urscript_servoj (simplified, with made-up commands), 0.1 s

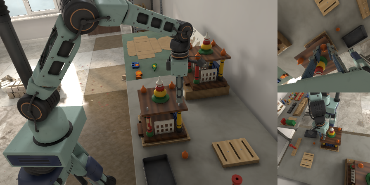R joints 4 33 34 90 -20 63 -137, 528 180 237, 0 0 -100, -15 -99 0, 27. Torso joints 405. Base. Camera 471 -565 765, -13 82 -55, 99 9 -10
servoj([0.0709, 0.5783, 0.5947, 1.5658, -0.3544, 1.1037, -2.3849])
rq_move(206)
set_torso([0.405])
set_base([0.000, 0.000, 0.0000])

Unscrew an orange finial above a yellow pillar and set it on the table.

servoj([0.0718, 0.5778, 0.5203, 1.5061, -0.3078, 1.1381, -2.1716])
rq_move(216)
